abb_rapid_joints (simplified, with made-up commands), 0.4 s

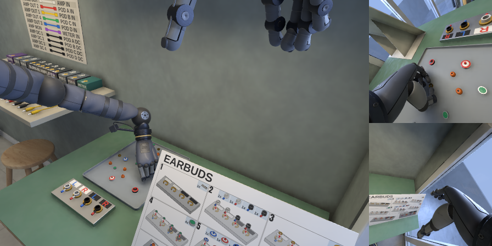R joints 120 34 -75 104 87 -103 69, 479 -100 582, 0 0 -100, 100 0 0, 96, tips 15 -12 123, 21 106 124, 4 106 125, -13 107 122, -28 104 102. L joints 40 48 -58 53 108 -73 -109, 485 371 -1, 0 0 -100, 9 100 0, 5, tips 17 -32 106, 18 -62 107, 6 -43 74, -10 -40 66, -21 -39 59. Torso joints 780. Base. Camera 350 -301 618, 35 80 -49, 93 -37 6
T_ROB_R: MoveAbsJ [120.1,33.5,-74.6,103.8,87.1,-102.6,69.2], v10, fine, tool0;
T_ROB_R: g_MoveTo 96.0;
T_ROB_R: Set_thumb [14.9,-12.0,123.1];
T_ROB_R: Set_index [21.1,105.6,124.2];
T_ROB_R: Set_middle [4.0,106.3,125.3];
T_ROB_R: Set_ring [-12.5,106.7,121.6];
T_ROB_R: Set_little [-28.2,104.4,102.2];
T_ROB_L: MoveAbsJ [40.4,48.1,-58.1,53.5,107.9,-73.0,-108.8], v10, fine, tool0;
T_ROB_L: g_MoveTo 5.5;
T_ROB_L: Set_thumb [17.4,-32.0,106.2];
T_ROB_L: Set_index [17.9,-61.8,107.2];
T_ROB_L: Set_middle [6.4,-43.2,74.5];
T_ROB_L: Set_ring [-9.8,-40.0,66.4];
T_ROB_L: Set_little [-21.0,-39.3,59.1];
Set_torso [779.7];
Set_base [0.0,0.0,0.0];

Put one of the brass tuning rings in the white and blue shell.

T_ROB_R: MoveAbsJ [120.1,33.5,-74.7,103.7,87.1,-102.6,69.2], v10, fine, tool0;
T_ROB_L: MoveAbsJ [40.3,48.4,-58.1,54.1,107.8,-73.0,-108.3], v10, fine, tool0;
T_ROB_L: g_MoveTo 5.8;
T_ROB_L: Set_thumb [17.1,-31.4,106.4];
T_ROB_L: Set_index [17.7,-61.9,108.1];
T_ROB_L: Set_middle [6.2,-43.2,73.9];
T_ROB_L: Set_ring [-9.7,-39.7,65.7];
T_ROB_L: Set_little [-21.4,-39.2,58.3];
